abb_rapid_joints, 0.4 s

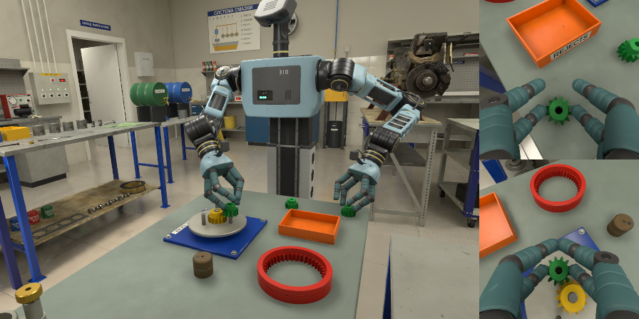R joints 46 -2 -33 61 -135 65 -125, 623 62 103, 32 60 -73, 88 -48 -1, 0, tips 19 -8 130, 19 6 130, -19 20 131, -19 -22 131. L joints -47 54 21 125 -110 41 -118, 386 313 45, 54 -38 -75, -58 -81 0, 31, tips 19 23 131, 19 -24 131, -19 -24 131, -19 23 131. Torso joints 718. Base. Camera 1226 390 382, -87 -43 -25, -44 90 -3
T_ROB_R: MoveAbsJ [45.6,-1.8,-32.6,60.9,-134.6,65.1,-124.6], vmax, fine, tool0;
T_ROB_R: g_MoveTo 0.0;
T_ROB_R: Set_thumb [18.6,-7.6,130.3];
T_ROB_R: Set_index [18.6,5.7,130.3];
T_ROB_R: Set_middle [-18.6,19.9,131.0];
T_ROB_R: Set_ring [-18.6,-21.8,130.8];
T_ROB_L: MoveAbsJ [-47.3,53.9,20.6,124.9,-110.1,40.9,-118.0], vmax, fine, tool0;
T_ROB_L: g_MoveTo 30.7;
T_ROB_L: Set_thumb [18.6,23.0,131.3];
T_ROB_L: Set_index [18.6,-23.8,130.9];
T_ROB_L: Set_middle [-18.6,-24.0,131.0];
T_ROB_L: Set_ring [-18.6,23.3,131.3];
Set_torso [717.6];
Set_base [0.0,0.0,0.0];

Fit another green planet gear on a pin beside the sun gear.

T_ROB_R: MoveAbsJ [45.0,-2.0,-33.0,58.5,-134.1,62.7,-126.3], vmax, fine, tool0;
T_ROB_R: Set_thumb [18.6,-6.0,129.6];
T_ROB_R: Set_index [18.6,2.6,128.7];
T_ROB_R: Set_middle [-18.6,14.8,129.1];
T_ROB_R: Set_ring [-18.6,-17.3,129.9];
T_ROB_L: MoveAbsJ [-47.2,53.9,20.4,124.8,-110.2,40.8,-118.0], vmax, fine, tool0;
T_ROB_L: g_MoveTo 14.9;
T_ROB_L: Set_thumb [18.6,13.7,131.3];
T_ROB_L: Set_index [18.6,-16.3,130.9];
T_ROB_L: Set_middle [-18.6,-19.5,130.6];
T_ROB_L: Set_ring [-18.6,18.2,131.0];
Set_base [0.0,0.1,0.0];
